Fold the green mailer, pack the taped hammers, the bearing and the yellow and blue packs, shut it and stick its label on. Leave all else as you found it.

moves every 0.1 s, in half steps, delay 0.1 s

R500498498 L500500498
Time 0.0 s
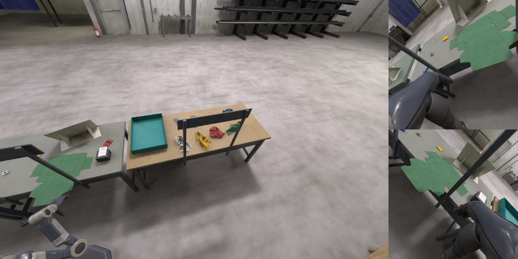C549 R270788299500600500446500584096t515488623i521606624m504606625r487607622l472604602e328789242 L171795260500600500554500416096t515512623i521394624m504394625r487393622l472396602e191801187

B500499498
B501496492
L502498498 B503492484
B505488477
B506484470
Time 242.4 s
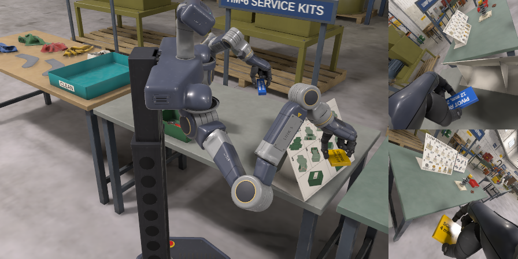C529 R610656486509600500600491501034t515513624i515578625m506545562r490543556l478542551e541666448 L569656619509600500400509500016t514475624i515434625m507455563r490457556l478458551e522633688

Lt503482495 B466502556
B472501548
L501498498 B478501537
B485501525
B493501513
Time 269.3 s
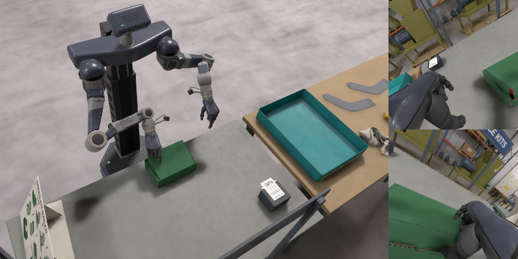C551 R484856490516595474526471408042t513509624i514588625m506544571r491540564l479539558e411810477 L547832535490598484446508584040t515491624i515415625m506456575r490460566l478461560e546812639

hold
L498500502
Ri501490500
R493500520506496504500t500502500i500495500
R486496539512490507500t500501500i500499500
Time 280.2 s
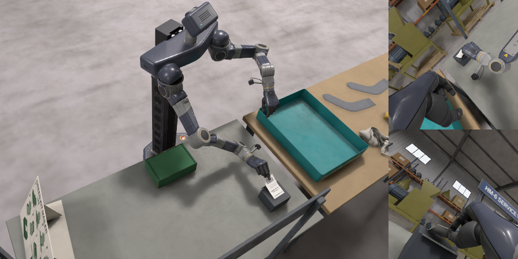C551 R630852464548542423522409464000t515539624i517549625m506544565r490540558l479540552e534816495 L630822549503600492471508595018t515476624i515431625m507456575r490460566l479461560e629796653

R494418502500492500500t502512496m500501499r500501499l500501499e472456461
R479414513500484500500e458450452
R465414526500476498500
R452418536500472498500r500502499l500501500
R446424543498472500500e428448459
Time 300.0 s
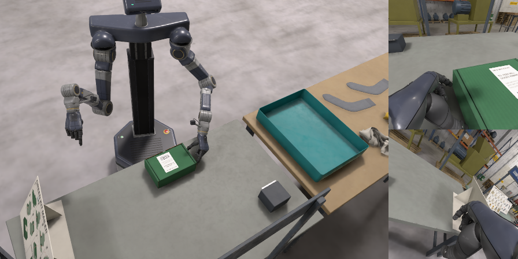C551 R388824490504598480522479405042t515508624i515586626m507544574r490540566l479539560e400842561 L532872505448579467447500585062t515505624i515401625m506456575r490460566l478461559e552839622

hold
hold
L490498504
L482498505
L474500497
L469500484
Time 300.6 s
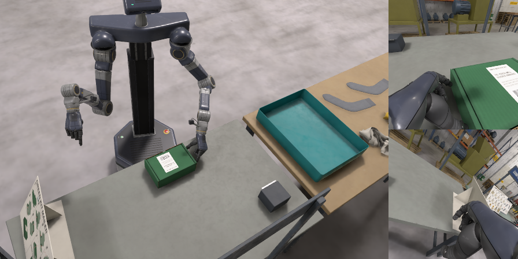C551 R388824490504598480522479405042t515508624i515586626m507544574r490540566l479539560e400842561 L529872505448579467447500585062t515505624i515401625m506456575r490460566l478461559e551840622

L455500474
L445500467
L434500459i501501500
L428500455t502499500e485496439
L424500452e483492435
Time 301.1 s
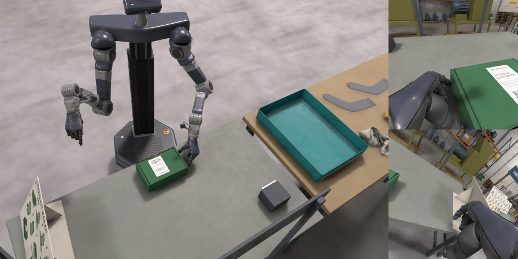C551 R389824490504598480522479405042t515508624i515586626m507544574r490540566l479539560e400842561 L518872497448579468447500585062t513506624i515401625m506456575r490460566l478461559e548841613

L424500452t503499501e477492435
L424500452t503498501e473492435
L424500452e471488435
L424498452i501501501e467484432
L424498452t503498500e463482434
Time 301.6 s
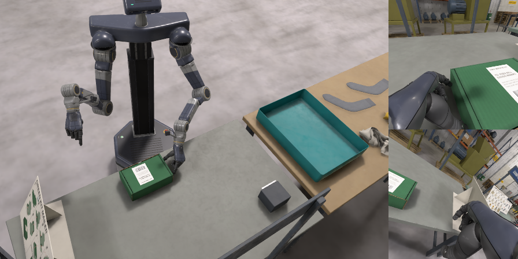C551 R388824490504598480522479405042t515508624i515586626m507544574r490540566l479539560e400842561 L496872483448579468448500585062t515505624i515401625m506456575r490460566l478461559e542839596

L426498452e459480434
L426498452e455476436
L426498452i500502500e451472438
L426498454e445470439
L430498457e441468445
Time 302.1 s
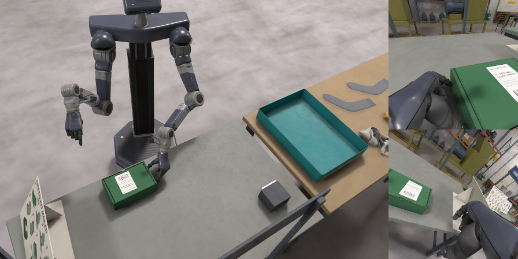C551 R388824490504598480522479405042t515508624i515586626m507544574r490540566l479539560e400842561 L476872470448579468448500585061t515505624i515402625m506456575r490460566l478461559e531832579

L436498459e440466451
L446498465
L455498472t502498501
L467498478
L477498485
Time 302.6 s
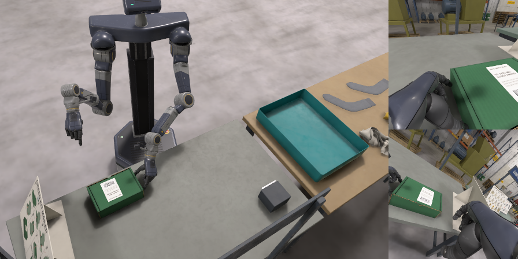C551 R388824490504598480522479405042t515508624i515586626m507544574r490540566l479539560e400842561 L461872459448579468448500585061t515505624i515402625m506456575r490460566l478461559e515824567

L488498493
L496498500
hold
Lt501499500
L506496506i501500500
L535480528500500498500
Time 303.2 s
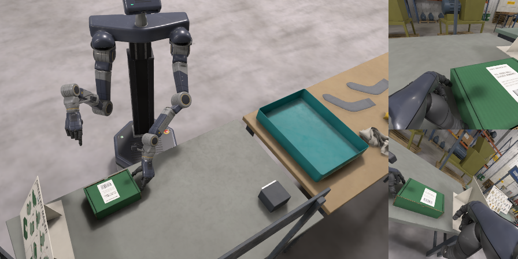C551 R388824490504598480522479405042t515508624i515586626m507544574r490540566l479539560e400842561 L458872458448579468448500585061t515505625i515402625m506456575r490460566l478461559e511822565

L568464551500502496500
L577456572500508492500t499501500i499499500e596532553
L570456587501514486500e591526558
L563458597501518482500e581522562
L559458599501520480500e571518565
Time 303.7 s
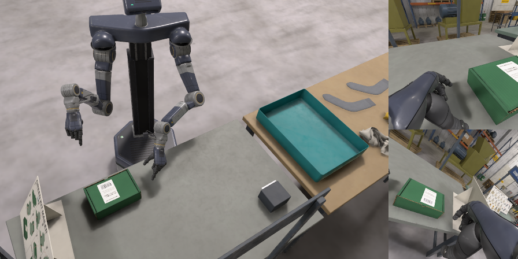C551 R388824490504598480522479405042t515508624i515586626m507544574r490540566l479539560e400842561 L475862475453583471453505588061t515505625i515401625m506456575r490460566l478461559e531830576

L559460597501520478500e565512565
L559460597503518480500e559506563
L559460599503518480500e557500565
L559460599503518480500e553496567
L559460599503518480500e551492569
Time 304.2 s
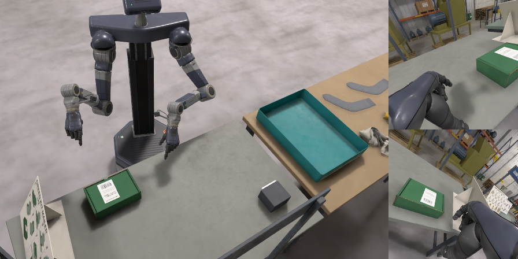C551 R388824490504598480522479405042t515508624i515586626m507544574r490540566l479539560e400842561 L492851501465591477470512595061t515505625i515401625m506456575r490460566l478461559e548833594

L559458599503520480500e551486571
L559458599503520478500e549478570
L557460601503518478500e546474576
L557460601503518480500e542470582
L559460599503518480500e538466588
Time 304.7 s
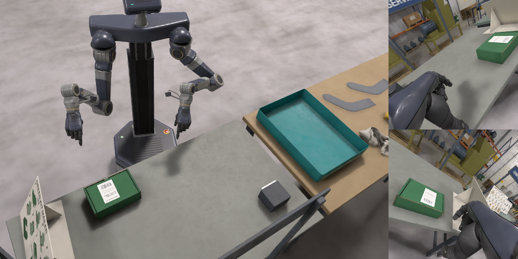C551 R388824490504598480522479405042t515508624i515586626m507544574r490540566l479539560e400842561 L508840527479596482489516598061t515505625i515401625m506456575r490460566l478461559e561830615

L559460599503518480500e532462594
L557460599503518480500e521460601
L557460599503518480500
L555460597503518480500
L537474568503514486500
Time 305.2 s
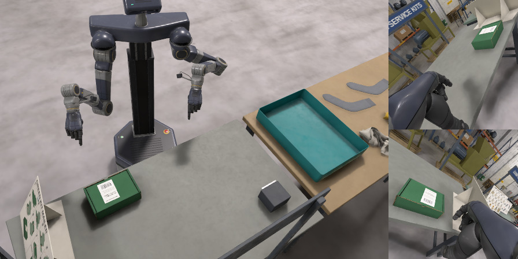C551 R388824490504598480522479405042t515508624i515586626m507544574r490540566l479539560e400842561 L524830551493599485506516599061t515505625i515401625m506456575r490460566l478461559e567820642

L513490529
hold
hold
hold
hold
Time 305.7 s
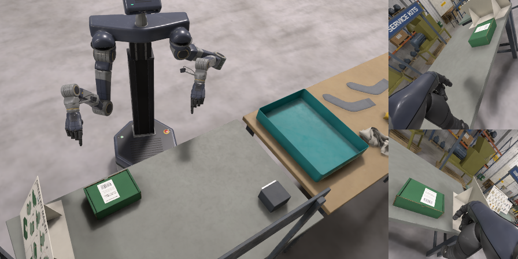C551 R388824490504598480522479405042t515508624i515586626m507544574r490540566l479539560e400842561 L529827559499599486513514598061t515505625i515401625m506456575r490460566l478461559e566817652

hold
L500500504
hold
hold
hold
R500498502
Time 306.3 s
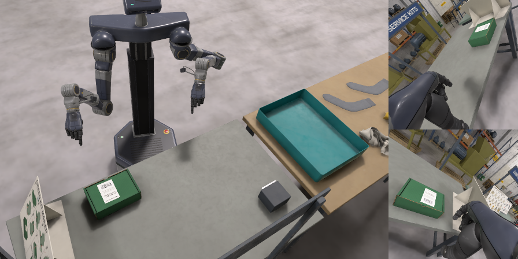C551 R388824490504598480522479405042t515508624i515586626m507544574r490540566l479539560e400842561 L529827560499599486513514598061t515505625i515401625m506456575r490460566l478461559e566817653

R504498500498496502500
R510496496494490502500
R518492493492486504500
R525488489490482506500
R531486487486476505500
R539484486482470507500
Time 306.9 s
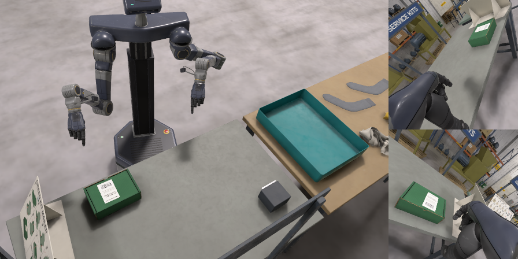C551 R392822488503597475532475409042t515508624i515586626m507544574r490540566l479539560e400842561 L529827560499599486513514598061t515505625i515401625m506456575r490460566l478461559e566817653

R547480486478468507500
R553476485474464507500
R559474485470462507500
R565468487468460506500e498502504
R570464491464456506500e498502504
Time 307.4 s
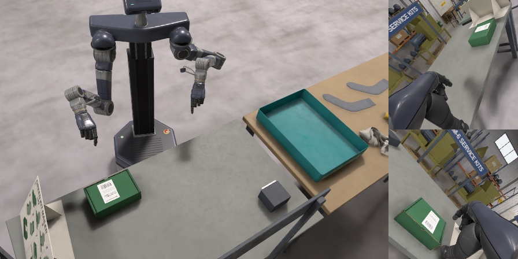C551 R406816482508589455561460431042t515508624i515586626m507544574r490540566l479539560e402842561 L529827560499599486513514598061t515505625i515401625m506456575r490460566l478461559e566817653

R574458496458456504500e502502504
R580452500454456502500e504504504
R582448504452458498500e504504502
R582442508448460494500e504504504
R579436516446462491500e504502504
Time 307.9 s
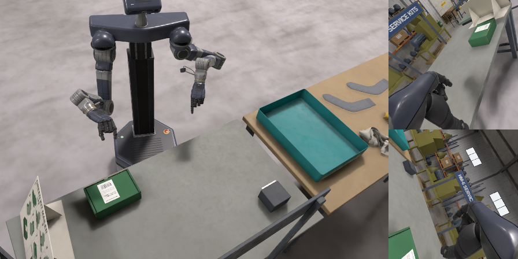C551 R429803480528566431582445481042t515508624i515586626m507544574r490540566l479539560e402843562 L529827560499599486513514598061t515505625i515401625m506456575r490460566l478461559e566818653

R575430522445466485500e506502504
R569426525443470479500e506504506
R559424529445476475500e506504504
R549422528447482471500e506502504
R539420528452488466500e506502504
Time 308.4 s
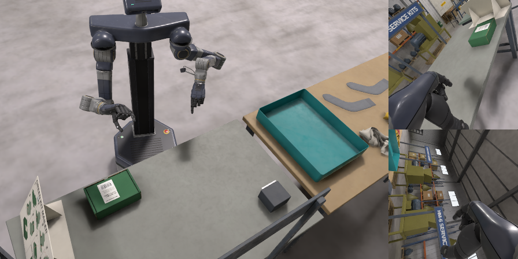C551 R449784484555525420573439532042t515508624i515586626m507544574r490540566l479539560e403844563 L529827560499599486513514598061t515505625i515401625m506456575r490460566l478461559e566818653

R525424523456494462500e506502504
R513430517462500460500e506502504
R504438508470506459500e506502504
R496448498480512457500e506502504
R489460483490516459500e506502504
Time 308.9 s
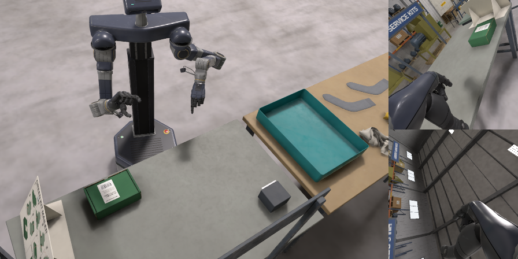C551 R457760490557468424548438562042t515508624i515586626m507544574r490540566l479539560e405844564 L529827560499599486513514598061t515505625i515401625m506456575r490460566l478461559e566817653

R483470471498520464500e504500500
R482474461506524466500e502496494
R478476451513526473500e497492486
R477476443521526481500e491484474
R481476439529524489500e484474463
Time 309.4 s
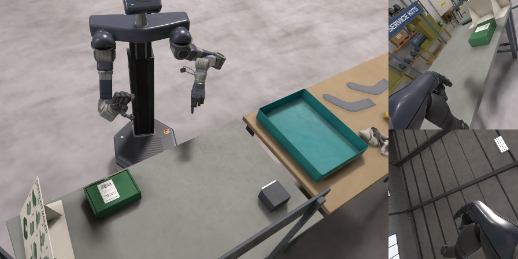C551 R453752481531454417537426555042t515508624i515586626m507544574r490540566l479539560e405843563 L529827560498599486513514598061t515505625i515401625m506456575r490460566l478461559e566818653

R489480439534520500500e476466457
R501490444536514510500e470460455
R512506453537510520500e464458454
R524522463539506530500e460454458
R533538476538500540500e460452462
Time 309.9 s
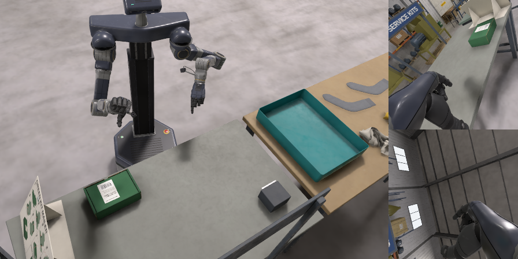C551 R451750462513485402547414520042t515508624i515586626m507544574r490540566l479539560e397834551 L529827560498599486513514598061t515505625i515401625m506456575r490460566l478461559e566818653

R539552488536496548500e458450466
R536566502533492554500e455450470
R529574513531488558500e455450476
R523582523531484560500e457448478
R514586533529480561500e457448482
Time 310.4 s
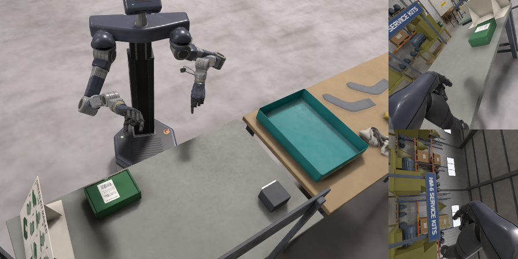C551 R461768459515524404581442498042t515508624i515586626m507544574r490540566l479539560e386821543 L529827560498599486513514598061t515505625i515401625m506456575r490460566l478461559e566818653

R502588540527478561500
R490584546525476559500
R478576547521474559500e460448492
R464566540517472557500e464444492
R455550528513474553500e468446494
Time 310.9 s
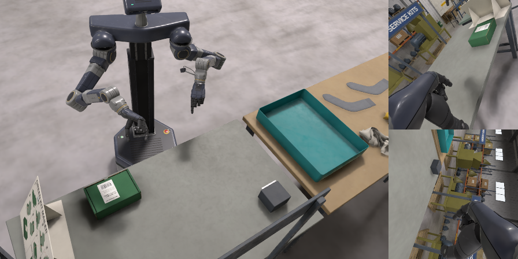C551 R461793471510554416599496510042t515508624i515586626m507544574r490540566l479539560e375808540 L529827560498599486513514598061t515505625i515401625m506456575r490460566l478461559e566818653

R451530514506476544500e472448497
R452510500500480536500e478450497
R456498492499484530500e484456497
R461492488495486524500e486462499
R467488486493488518500e490468500
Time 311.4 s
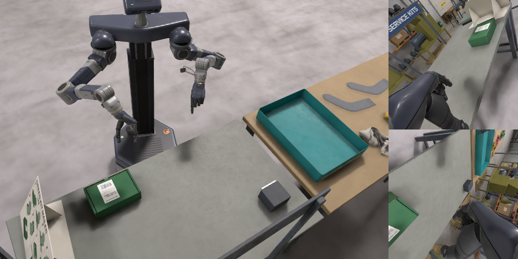C551 R448800473504560420589534530042t515508624i515586626m507544574r490540566l479539560e367794539 L529827560499599486513514598061t515505625i515401625m506456575r490460566l478461559e566818653

R471486487495490516500e492470500
R475486487495492512500e494474500
R480488491496494510500e494482502
R484492493496496508500e498488500
R488494495498496504500e496492502
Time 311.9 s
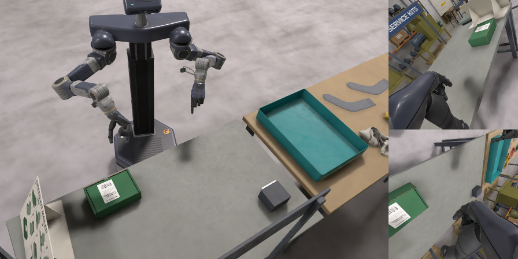C551 R441797470503557418581547536042t515508624i515586626m507544574r490540566l479539560e364787540 L529827560499599486513514598061t515505625i515401625m506456575r490460566l478461559e566817653

hold
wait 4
R498498502
hold
hold
R498500502
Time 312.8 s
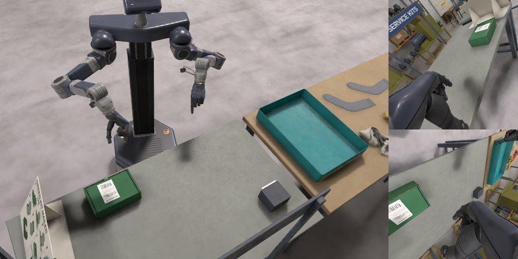C551 R439797469504556417579550537042t515508624i515586626m507544574r490540566l479539560e364786540 L529827560499599486513514598061t515505625i515401625m506456575r490460566l478461559e566817653

Rt500499500i500502500m500499502
Rt500494501i502508501m499501516r500499506l500500502
Rt500487500i504512500m498516537r499505532l501498517
Rt500483499i505512500m498549546r495534553l498514541
Rt500486498i504512498m499558532r495557547l493549544
Rm500538512r497553523l492560525
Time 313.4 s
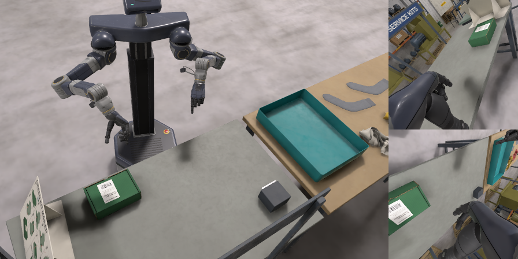C551 R439797469504556417579550537080t515492624i519600626m504574621r486557613l479543593e364786540 L529827560499599486513514598061t515505625i515401625m506456575r490460566l478461559e566817653

Rm500520500r502531502l495545502
Rr502517497l500519494
Rm500506500l500510495
B502498500
B508492499
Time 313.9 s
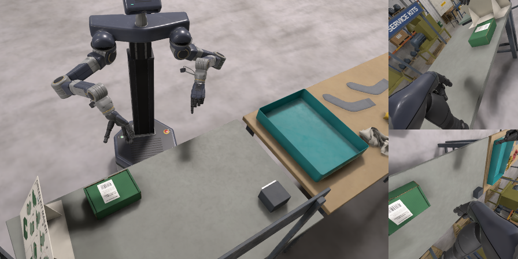C551 R439797469504556417579550537096t515488623i521605624m504606625r487606622l472601604e364786540 L529827560499599486513514598061t515505625i515401625m506456575r490460566l478461559e566817653

B515485499
R494502494500500500500 B522478499
R492504494 B529472498
B534466498
B539462498
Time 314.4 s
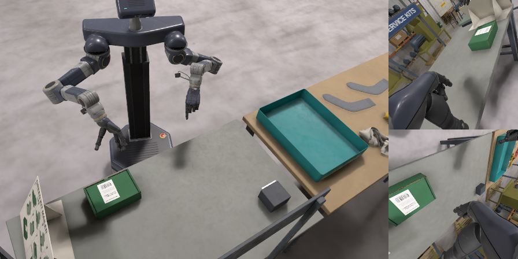C551 R430797455503556417579550536096t515488623i521606624m504607625r487607622l472604602e356786529 L520827546498599486513514598061t515505625i515401625m506456575r490460566l478461559e559817641

B543459498
B545456497
B546454497
B548453497
L498498504 B548453497
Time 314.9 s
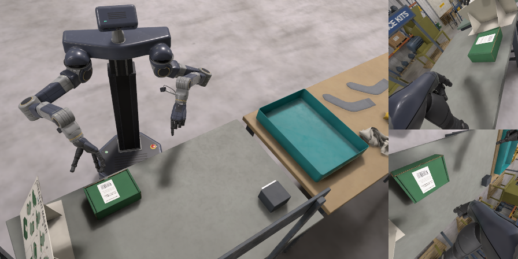C551 R410797426502556417579550536096t515488623i521606624m504607625r487607622l472604602e338786502 L501827516498599486514514598061t515505625i515401625m506456575r490460566l478461559e541817612

B545455497
B542458498
B539462498
B535466498
B529471498
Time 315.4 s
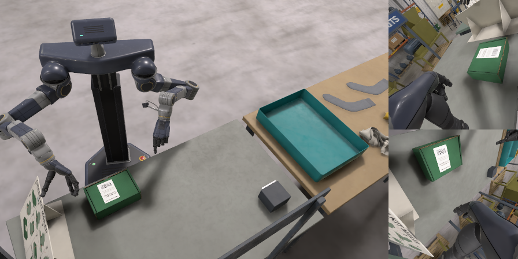C551 R391797400502556417579550535096t515488623i521606624m504607625r487607622l472604602e318786474 L483827489498599486515514598061t515505625i515401625m506456575r490460566l478461559e522818582

B523477499
B517484499
B510491499
hold
hold
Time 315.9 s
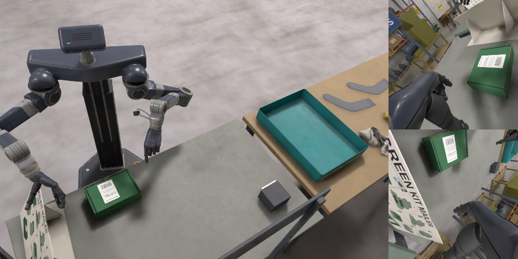C551 R381797386501556417580550535096t515488623i521606624m504607625r487607622l472604602e309786461 L474827475498599487516513598061t515505625i515401625m506456575r490460566l478461559e514818568

hold
hold
hold
hold
hold
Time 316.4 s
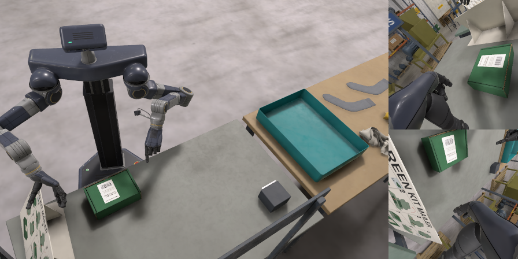C551 R382797387501556417579550535096t515488623i521606624m504607625r487607622l472604602e309786461 L475827476498599486516514598061t515505625i515401625m506456575r490460566l478461559e514818568

hold
R502504504t500502501i500498501m500497500r500497500l500498501
R502512502t500510501i500489501m500489500r500489500l501492504
R504516502t500511501i500489501m500488500r500488500
R504516502t500513501i500488500m500489500r500488500l500494503
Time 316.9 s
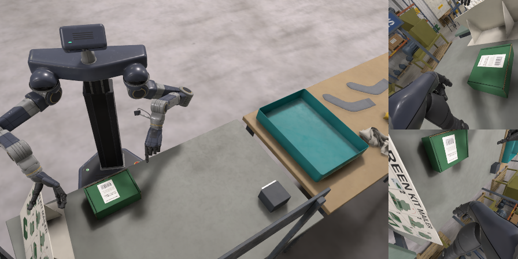C551 R383799387501556417579550535091t515492624i521597626m504599625r487599622l472599605e309787461 L475827476498599486516514598061t515505625i515401625m506456575r490460566l478461559e514818568

R504514502i500490500m500488500r500489500l500494503
R502514504i500496500m500495500r500495500l500493503
R502514504t500503498i500496500m500495500r500496500l500493502
R502514502500498500500t501500500i500497500
R504514502t501516500i500488499m500492499
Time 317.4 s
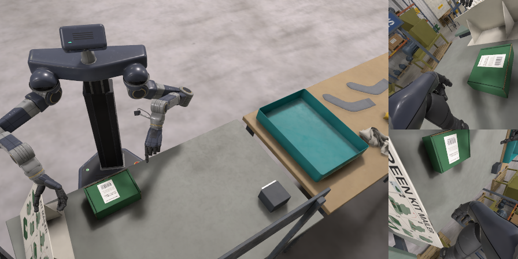C551 R384803387501556417579550535067t515505625i521587626m504587626r487587622l472588609e309790461 L475827476498599486516514598061t515505625i515401625m506456575r490460566l478461559e514818568

R504514502t500503500i500499500m500499500
R502508504t500517498i500493499m500496499
Rt499495499i500506500m500503500
R498498502
hold
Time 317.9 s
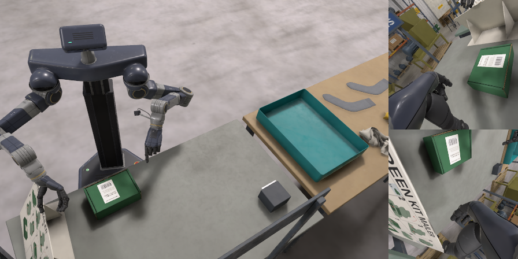C551 R384805388502556417579550535053t515514624i521582625m504584625r487586622l472588609e309791461 L475827476498599486516514598061t515505625i515401625m506456575r490460566l478461559e514818568

hold
hold
R488520495t500505500i500495500m500495500r500495500l500495500
R479540489
R473548485500498500500t501505500i500498500m500499500r500496500e489526514
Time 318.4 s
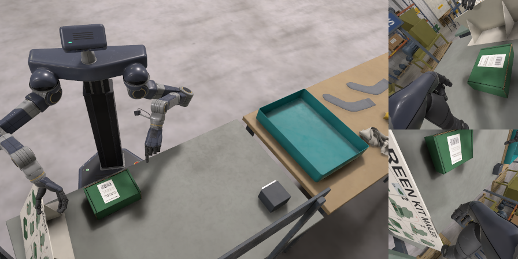C551 R383809386502556417579550535057t515511624i521583625m504583625r487584622l472585609e309793462 L475827476498599486516514598061t515505625i515401625m506456575r490460566l478461559e514818568

R475548487t501516499i500493500m500497500e489524514
R475548487t500505500i500497500m500498500r500499500e491528514
R477544487500498500500t500497500i501500500m500499500e495526512
R486526493i500503500
Ri500502500
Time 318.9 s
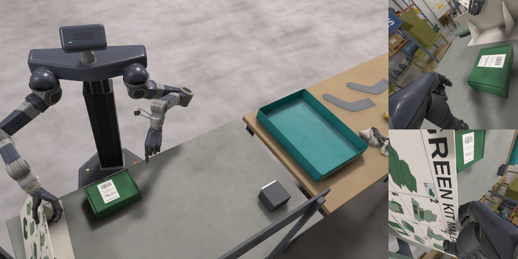C551 R376821382503556417578550537047t515517624i521579625m504580625r488581622l472583609e307800465 L475827476498599486516514598061t515505625i515401625m506456575r490460566l478461559e514818568

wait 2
R498498502
Rt500504500i500496500m500496500r500496500l500495500
Rt500505500i500495500m500495500r500495500l500494500
Ri500495500r500495500l500494500
Rt500504500i500495500m500495500r500495500l500494500
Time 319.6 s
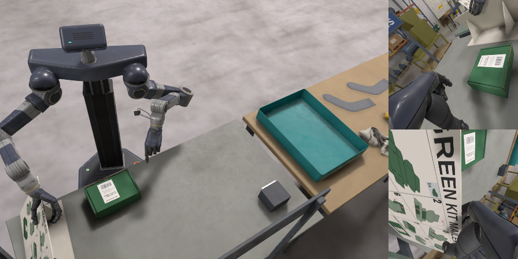C551 R376822382503556417578550537045t515517624i521577625m504577625r488578622l472579609e306801466 L475827476498599486516514598061t515505625i515401625m506456575r490460566l478461559e514818568

Rt500503500i500495500m500495500r500495500l500494500
Rt500503500i500495500r500495500l500495500
Rt500503500i500495500m500496500r500495500l501495500
Rt500503500i500495500m500496500r500495500l501495500
Rt500503500i500495500m500496500r500495500l500495500
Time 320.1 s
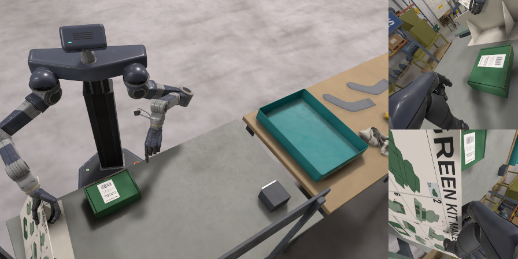C551 R376822382503556417578550537033t515522624i521569625m504571625r488570622l472570609e306801466 L475827476498599486516514598061t515505625i515401625m506456575r490460566l478461559e514817568

Rt500504500i500495500m500496500r500495500l500495500
Ri500495500m500496500r500495500l500495500
Rt500504500i500495500m500496500r500495500l500495500
Rt500504500i500495500m500496500r500495500l500495500
Rt500504500i500495500m500496500r500495500l500495500
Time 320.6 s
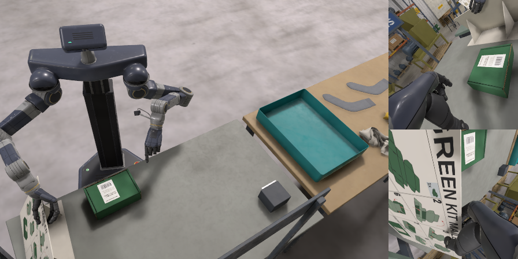C551 R376822382503556417578550537021t515526624i521561625m504564625r488562622l472562609e306801466 L475827476498599486516514598061t515505625i515401625m506456575r490460566l478461559e514817568

Rt499504500i500495500m500495500r500495500l500495500
Rt499504500i500495500m500495500r500494500l500495500
Rt500504500i500494500m500495500r500494500l500496500
Rt500505500i500495500m500495500
Rt500505500m500495500
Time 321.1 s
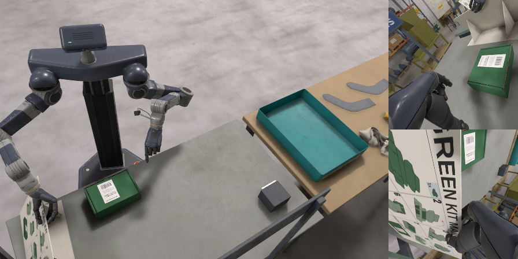C551 R376822382503556417578550537009t515532624i521554626m504558625r487554622l472555609e306801466 L475827476498599486516514598061t515505625i515401625m506456575r490460566l478461559e514817568

Rt500505500m500495500
R496496500500500498500t500501500i500498499m500499500r500498500l500499500
R478486491504500490500t502516494i499488495m500497498r500495499l500496500
R457474482509500480500t504532484i498480490m500493495
R445470477509500476500t506542475i497474487m500490494r501492496
